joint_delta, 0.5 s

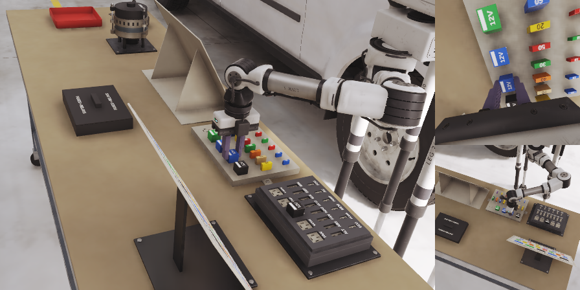R joints -55 104 91 112 77 84 34, 695 -10 24, -1 0 -100, -100 0 1, 27. Torso joints 588. Base. Camera 1222 896 687, -40 -75 -52, -90 42 9

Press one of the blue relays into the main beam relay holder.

R432535430482442555569473 B500500500
